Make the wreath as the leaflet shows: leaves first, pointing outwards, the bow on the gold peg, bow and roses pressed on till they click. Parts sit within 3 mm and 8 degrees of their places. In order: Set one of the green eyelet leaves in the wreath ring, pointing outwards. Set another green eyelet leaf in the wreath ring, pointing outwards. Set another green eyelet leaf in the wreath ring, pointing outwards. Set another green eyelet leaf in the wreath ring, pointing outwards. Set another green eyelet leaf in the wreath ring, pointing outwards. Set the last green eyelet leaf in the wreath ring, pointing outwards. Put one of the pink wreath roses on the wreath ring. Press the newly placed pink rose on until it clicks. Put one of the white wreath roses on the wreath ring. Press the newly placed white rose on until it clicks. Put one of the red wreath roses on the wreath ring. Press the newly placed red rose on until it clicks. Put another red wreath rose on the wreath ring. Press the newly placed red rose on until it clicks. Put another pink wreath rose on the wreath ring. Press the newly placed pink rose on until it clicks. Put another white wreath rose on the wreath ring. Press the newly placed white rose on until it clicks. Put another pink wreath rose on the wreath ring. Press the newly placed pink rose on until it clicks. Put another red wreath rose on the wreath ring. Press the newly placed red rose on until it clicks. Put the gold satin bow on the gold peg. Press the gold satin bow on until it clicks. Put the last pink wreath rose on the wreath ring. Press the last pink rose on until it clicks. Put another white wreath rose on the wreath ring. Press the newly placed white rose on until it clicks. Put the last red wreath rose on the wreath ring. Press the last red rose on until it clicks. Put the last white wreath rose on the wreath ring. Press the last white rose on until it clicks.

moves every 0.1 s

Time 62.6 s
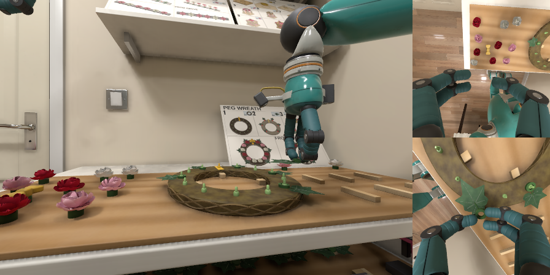C500 R538512321500600500523500597009t500485629i512514631m488510629e610453292 L413451312500600500599500516032t500525630i512476631m488476631e386423249 E491500

R449500497500470500500e461500532
R449500497500469500500e458498529
R449500497500470501500e456500526
R451500497500471501500e456503523
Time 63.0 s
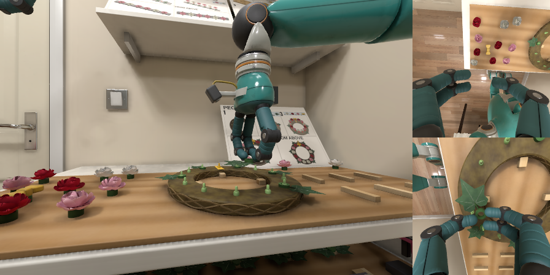C500 R516512320500600500477500597009t500485629i512514631m488510629e592453305 L413451312500600500599500516032t500525630i512476631m488476631e386423249 E491500

R455500498500473501500e458504519
R465500498500479501500e467501512
R475500499500486500500
R485500499500491500500
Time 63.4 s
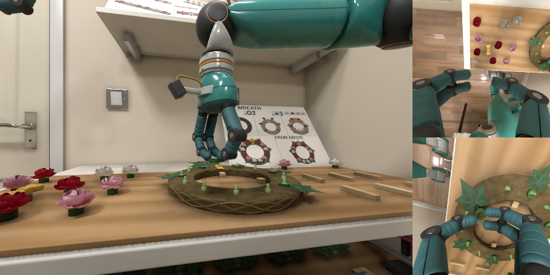C500 R501512319501600500450500587009t500485629i512514631m488510629e577453312 L412451312500600500599500516032t500525630i512476631m488476631e386423249 E491500

R490499500500494501500
R494501500500496501500
R496500500
hold
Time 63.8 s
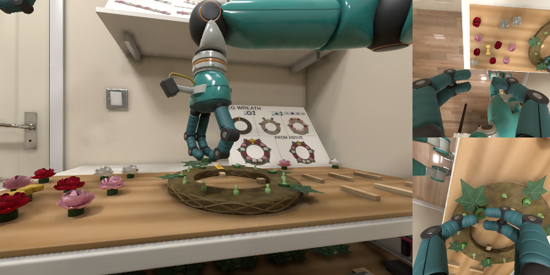C500 R499512319500600500446500584009t500485629i512514631m488510629e574454313 L413451312500600500599500516032t500525630i512476631m488476631e386423249 E491500

hold
Rt500503499i500494497m500499500
hold
hold
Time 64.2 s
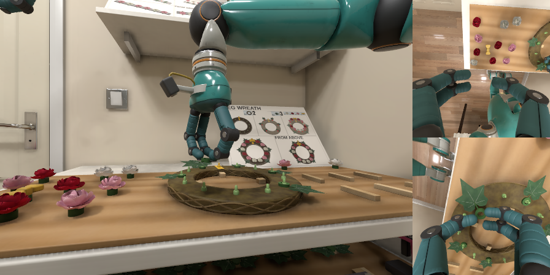C500 R499512319500600500446500584009t500485630i512513631m488509629e574454313 L413451312500600500599500516032t500525630i512476631m488476631e386423249 E491500

R499504499500499500500
R498508498
R498513498
R498515498
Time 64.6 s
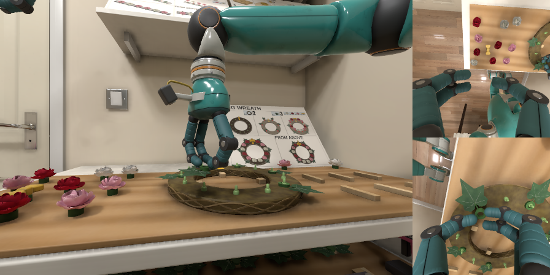C500 R498516319500600500445500584009t500485630i512513631m488509629e573455313 L413451312500600500599500516032t500525630i512476631m488476631e386423249 E491500

R499515498
R499512499
R499510500
R500508500
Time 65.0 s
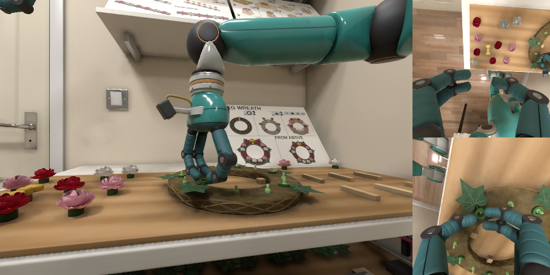C500 R498521318500600500445500584009t500485630i512513631m488509629e573458314 L413451312500600500599500516032t500525630i512476631m488476631e386423249 E491500

R500507500
R500506500
R500505500
R500503500
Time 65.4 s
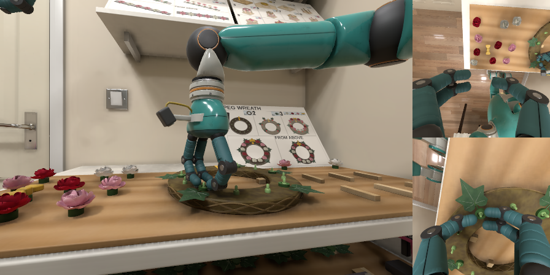C500 R498523318500600500445500584009t500485630i512513631m488509629e573460314 L413451312500600500599500516032t500525630i512476631m488476631e386423249 E491500

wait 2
Rt500502499i500496498
Rt500501499i500499499
Rt500499500i500501500m500501500
Rt500498500i500502500m500502500
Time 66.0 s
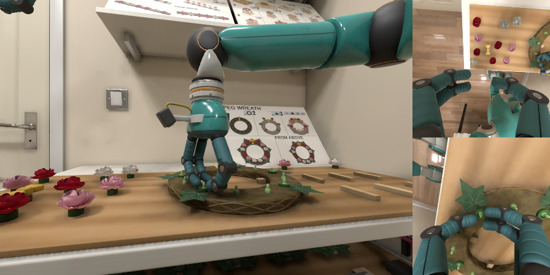C500 R498523318500600500445500584009t500485630i512513631m488509629e573460314 L413451312500600500599500516032t500525630i512476631m488476631e386423249 E491500

Rt500496500i500504500m500504500
Rt500495500i500506500m500508501
Rm500508501
Ri500503500m500506501
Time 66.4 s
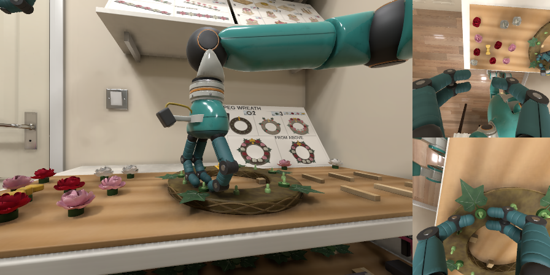C500 R498523318499600500445500584020t500480630i512518631m488516630e573460314 L413451312500600500599500516032t500525630i512476631m488476631e386423249 E491500

hold
hold
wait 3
R500499500
R500498500
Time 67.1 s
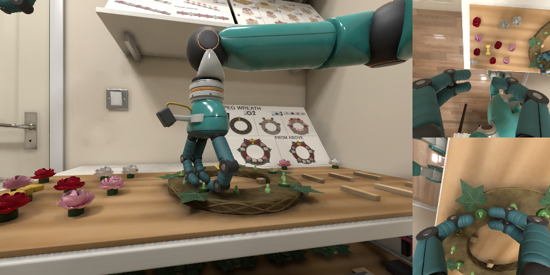C500 R498523318499600500445500584023t500479630i512519631m488519630e573460314 L413451312500600500599500516032t500525630i512476631m488476631e386423249 E491500

R500495500
R500493500
R500492500
R500493500
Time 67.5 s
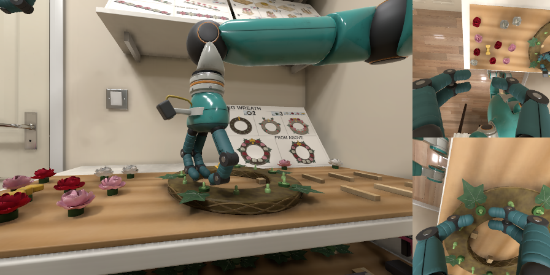C500 R498520318499600500445500584023t500479630i512519631m488519630e573459314 L413451312500600500599500516032t500525630i512476631m488476631e386423249 E491500

R500496500
hold
hold
R500492500t500497499i500503499m500504500
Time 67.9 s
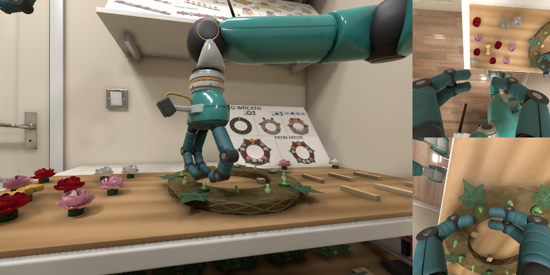C500 R498519318500600500445500584023t500479630i512520631m488519630e573458314 L413451312500600500599500516032t500525630i512476631m488476631e386423249 E491500

R500482500t500489501i500512500m500513501
R500470500t500488501i500512500m500513501e498483496
R500462499e497479495
R500466499e498481495
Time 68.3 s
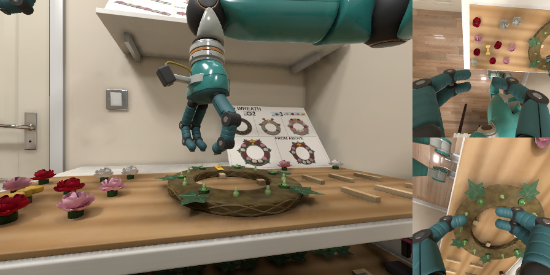C500 R498506318499600500445500584046t500467631i512531631m488531631e573452312 L413451312500600500599500516032t500525630i512476631m488476631e386423249 E491500

R501479500i500502500e500490497
R500489501t500499499
hold
R500500500
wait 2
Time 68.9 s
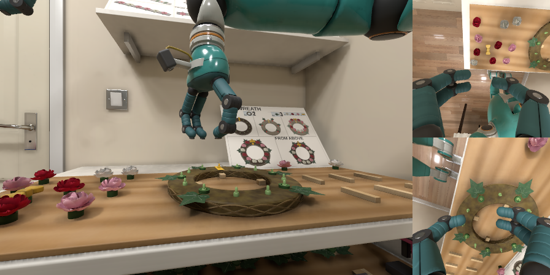C500 R498502318500600500445500584049t500466630i512532631m488532631e573450311 L413451312500600500599500516032t500525630i512476631m488476631e386423249 E491500

hold
B501498500
B502492500
B505485501
B508478501
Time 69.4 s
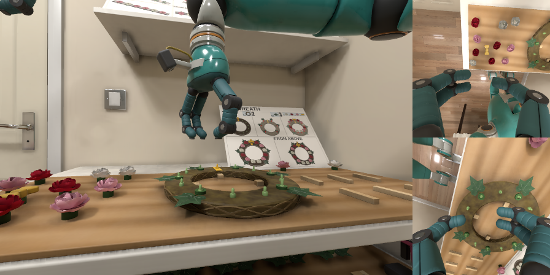C500 R498502318500600500445500584049t500466630i512532631m488532631e573450312 L412452312500600501599500516032t500525630i512476631m488476631e386423249 E491500

B510472501
B511469501
B511469502
B510471502
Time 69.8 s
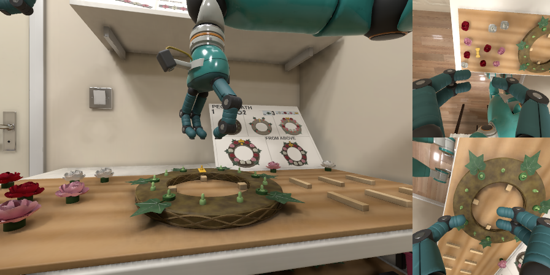C500 R498502318500600500445500584049t500466630i512532631m488532631e573450311 L413451312500600500599500516032t500525630i512476631m488476631e386423249 E491500

B508476501
B506482501
B503489501
hold
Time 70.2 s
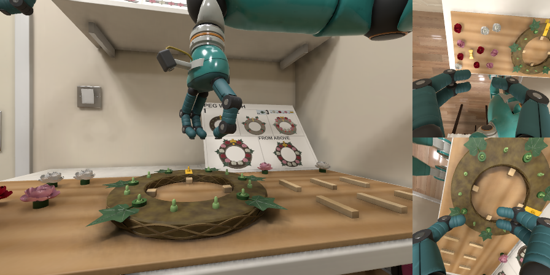C500 R498502318499600500445500584049t500466630i512532631m488532631e572450311 L413451312500600500599500516032t500525630i512476631m488476631e385423248 E491500

hold
hold
hold
hold
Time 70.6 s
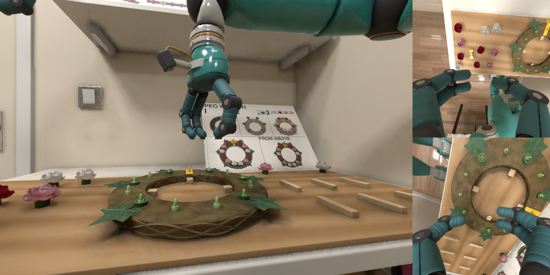C500 R498502318500600500445500584049t500466630i512532631m488532631e573450311 L413452312500600500599500516032t500525630i512476631m488476631e386423249 E491500

hold
hold
R505502506500496500500
R513504515500492500500
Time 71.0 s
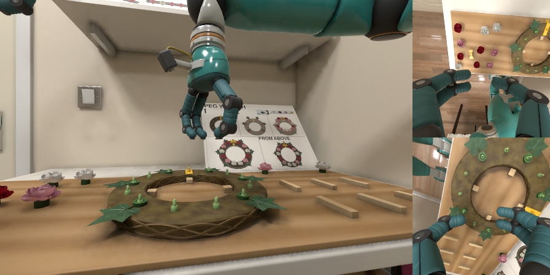C500 R499503319500600500443500582049t500466630i512532631m488532631e574450311 L413451312500600500599500516032t500525630i512476631m488476631e386423249 E491500

R523507527500486500500
R531509536500480500500
R536511541500477500500
R538511543500476500500
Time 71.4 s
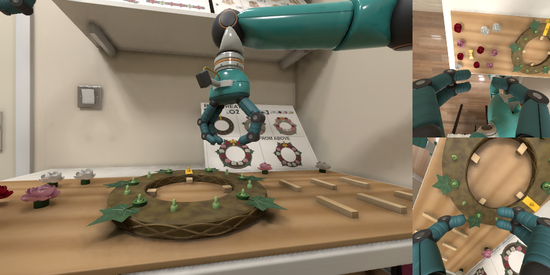C500 R509506331500600500426500568049t500466630i512532631m488532631e582455310 L413451312500600500599500516032t500525630i512476631m488476631e386423249 E491500

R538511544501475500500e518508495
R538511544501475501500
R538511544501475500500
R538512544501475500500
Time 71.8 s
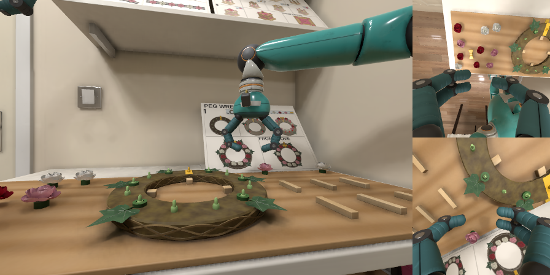C500 R529511353500600499405500532049t500466630i512532631m488532631e589460309 L413452312500600500599500516032t500525630i512476631m488476631e386423249 E491500

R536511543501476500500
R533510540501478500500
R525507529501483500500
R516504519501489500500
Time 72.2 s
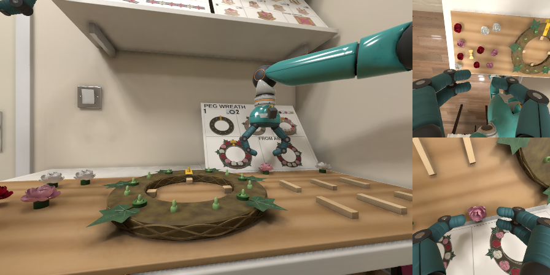C500 R543516369500600499400500502049t500466630i512532631m488532631e588464310 L413452312500600500599500516032t500525630i512476631m488476631e386423248 E491500

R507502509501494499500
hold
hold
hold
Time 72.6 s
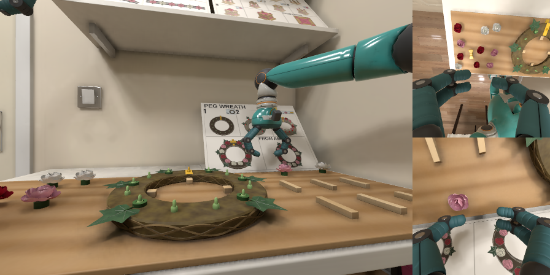C500 R545516372500600500400500496049t500466630i512532631m488532631e587465310 L413452312500600500599500516032t500525630i512476631m488476631e386423249 E491500

hold
R505499499500499500500
R511499497500497501500e510495495
R520500493500495501500
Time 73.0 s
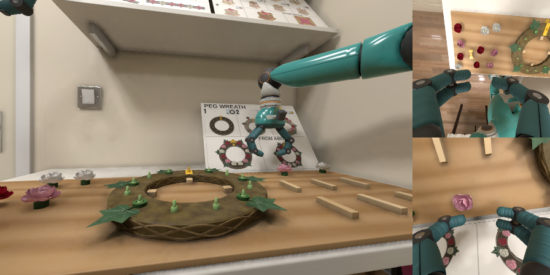C500 R548516371500600500400500493049t500466630i512532631m488532631e589464309 L413452312500600500599500516032t500525630i512476631m488476631e386423248 E491500

R525500491500494500500
R522501493500494500500
R515500496500496500500
R507500498
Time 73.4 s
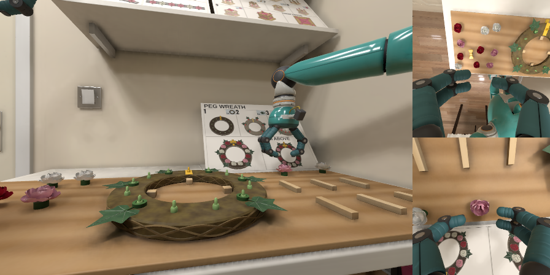C500 R557516368500600500401500486049t500466630i512532631m488532631e597463305 L413452312500600500599500516032t500525630i512476631m488476631e386423248 E491500

hold
hold
R500500500
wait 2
R501508501
R502517501
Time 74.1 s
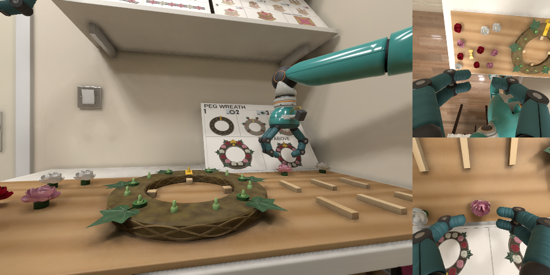C500 R557518368500600500401500486049t500466630i512532631m488532631e597464305 L413452312500600500599500516032t500525630i512476631m488476631e386423249 E491500

R502524501
R500525500
R499523500
R500519500
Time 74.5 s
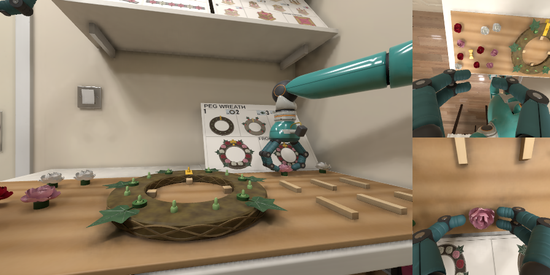C500 R557528368500600500401500486049t500466630i512532631m488532631e598468305 L413452312500600500599500516032t500525630i512476631m488476631e386423248 E491500

R501511500
hold
R500502500
hold
Rt500504500i500496500m500496500
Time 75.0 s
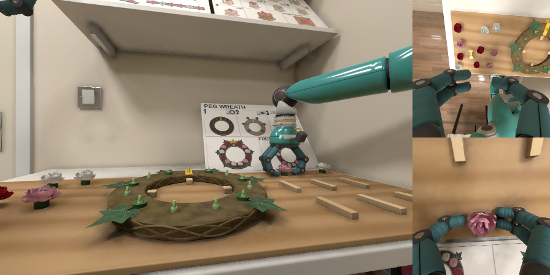C500 R557530368500600500401500486049t500466630i512532631m488532631e598470305 L413452312500600500599500516032t500525630i512476631m488476631e386423249 E491500

R500500500t500512500i500488500m500488500
R501499500i500488500m500488500
Rt500512500i500488500m500488500
Rt500509500i500488500m500488500
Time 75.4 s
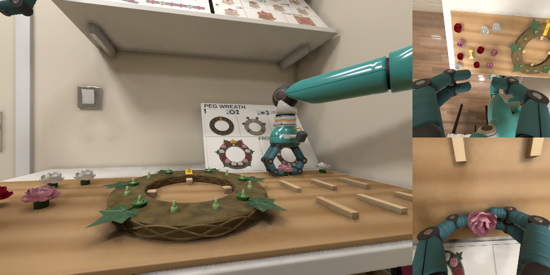C500 R557530368500600500401500486023t500479630i512519631m488519631e598470305 L413452312500600500599500516032t500525630i512476631m488476631e386423248 E491500

Rt500507500i500495500m500495500
Rt500506500i500495500m500494500
Rt500496499i500498499m500498499
Rt500498498i500495498m500495498
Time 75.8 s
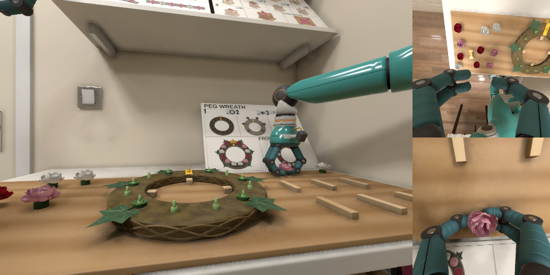C500 R557530368500600500401500486013t500483630i512513631m488513631e598470305 L413452312500600500599500516032t500525630i512476631m488476631e386423248 E491500

Rt500501498i500493498m500494498
Rt500503498
Rt500503499m500496499
R500498500t500504499i500496499m500497499
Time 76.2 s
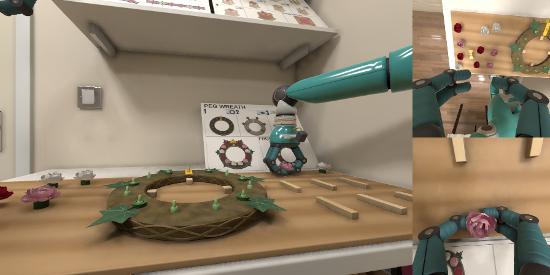C500 R557530368500600500401500486008t500483628i512509630m488508629e598470305 L413452312500600500599500516032t500525630i512476631m488476631e386423248 E491500

R500490500m500497499
R499478500500499500500t500505499i500496499
R494463498500497500500t500505498m500496499e497482499
R485454494500495500500e493479501
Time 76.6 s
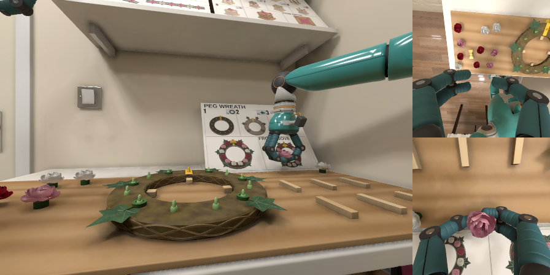C500 R555518367500600500401500483007t500484629i512508630m488508630e597465305 L413452312500600500599500516032t500525630i512476631m488476631e386423249 E491500

R469466488500489500500t500503498m500496499e488486505
R453484482500483500500t500502499m500497499e483492508
R445495479499479500500i500498499m500498499
R443498478500479500500t500501500m500499500
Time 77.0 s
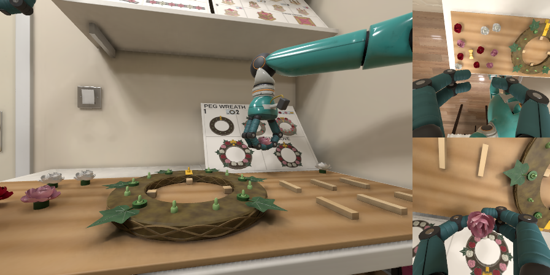C500 R535511360500600500409500458007t500484629i512508630m488507630e591461308 L413452312500600500599500516032t500525630i512476631m488476631e386423248 E491500

R444502478500480500500i500499500
R448500480500481500500
R460500484499485500500t500501500e475497508
R472500489500489500500
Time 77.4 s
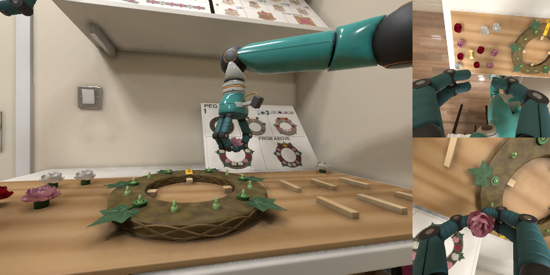C500 R515511352501600500423500437008t500483630i512508631m488508631e579461313 L413452312500600500599500516032t500525630i512476631m488476631e386423249 E491500

R482500493500493501500
R488500496500496501500
R493500498500497501500m500499500
R496500499
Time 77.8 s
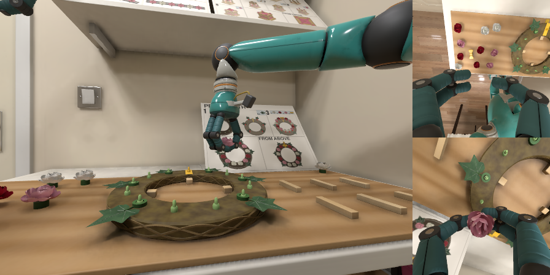C500 R510511350500600500427500432008t500483630i512508631m488508631e575461313 L413452312500600500599500516032t500525630i512476631m488476631e386423249 E491500

hold
hold
hold
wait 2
R501508498
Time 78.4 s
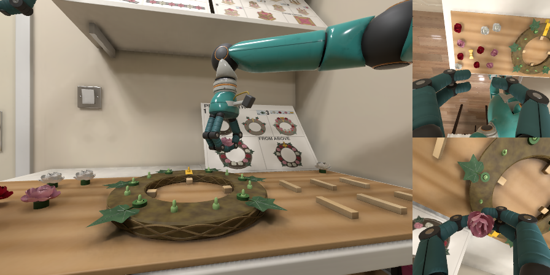C500 R510511350499600500427500432008t500483630i512508631m488508631e575461314 L413452312500600500599500516032t500525630i512476631m488476631e386423249 E491500

R502516496m500499499
R503519496
R503518497
R502515498
